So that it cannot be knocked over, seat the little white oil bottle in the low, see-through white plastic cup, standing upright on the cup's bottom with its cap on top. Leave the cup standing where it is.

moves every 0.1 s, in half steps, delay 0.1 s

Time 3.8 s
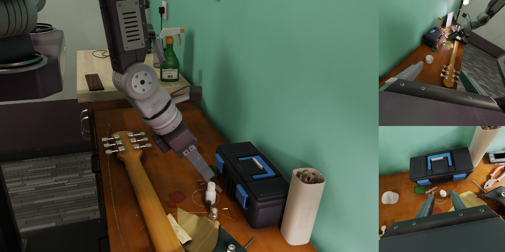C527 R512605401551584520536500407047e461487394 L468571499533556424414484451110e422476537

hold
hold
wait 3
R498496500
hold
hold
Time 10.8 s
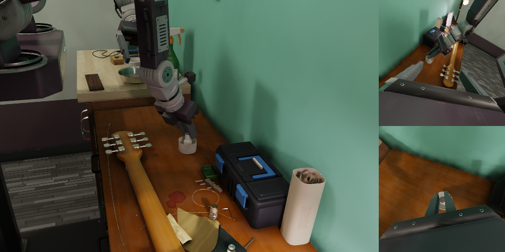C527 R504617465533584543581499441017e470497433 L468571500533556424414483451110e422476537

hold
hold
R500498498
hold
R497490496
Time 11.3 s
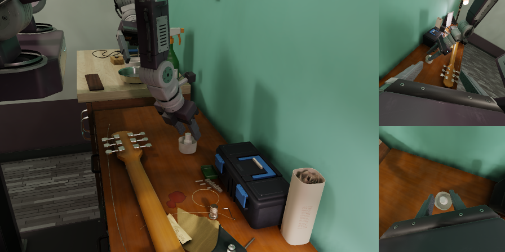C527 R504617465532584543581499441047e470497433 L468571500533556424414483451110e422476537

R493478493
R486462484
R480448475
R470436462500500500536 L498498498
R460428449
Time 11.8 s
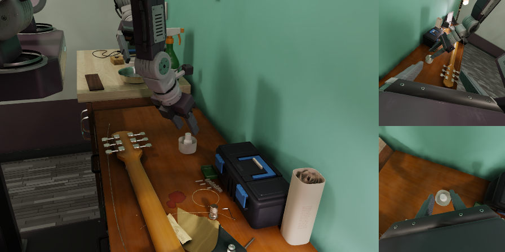C527 R501608461533584543580499441047e465486428 L468571500532556424414483451110e422476537

R458430443500500500540
R460440447500500502537
R465456456
R475470469
R485482482
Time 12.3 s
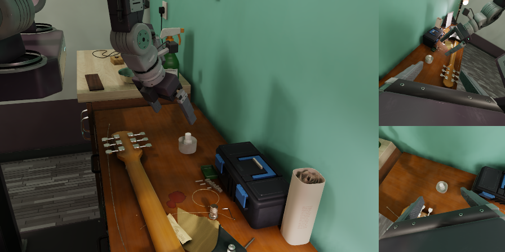C527 R491592448533584543580499440110e454472418 L468571499532556424414483451110e422476537

R493492493500498500500
hold
hold
hold
hold
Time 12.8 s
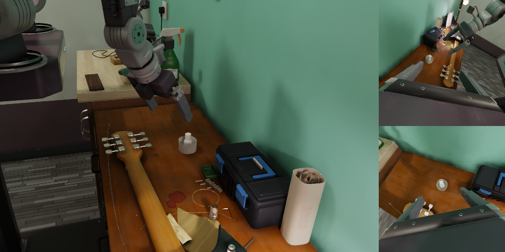C527 R490591446532584544581500441110e454472417 L468571499532556424414483451110e422476537

hold
hold
hold
hold
hold
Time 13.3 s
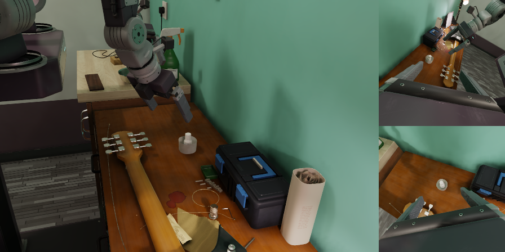C527 R490591446532584544581500441110e454472417 L468571499533556424414483451110e422476537

done
